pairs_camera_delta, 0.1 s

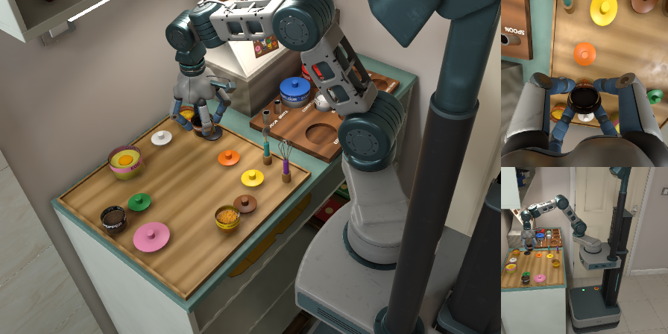R -121 -114 1377, 7 70 71, -95 27 -17, 49, tips 0 -34 156, 34 0 156, 0 33 156, -34 0 156. Base. Camera 1838, -7 -69 -72

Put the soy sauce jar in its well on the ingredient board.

position x=+48 y=-27 z=+5 rotation rx=+0.0 ry=-0.3 rz=-0.4 grip=-15 thumb thumb_x=+0 thumb_y=+24 thumb_z=-11 index index_x=-37 index_y=+0 index_z=-20 middle middle_x=+0 middle_y=-37 middle_z=-21 ring ring_x=+39 ring_y=+0 ring_z=-21 | base forward=+0 left=+0 turn_left=+0.0
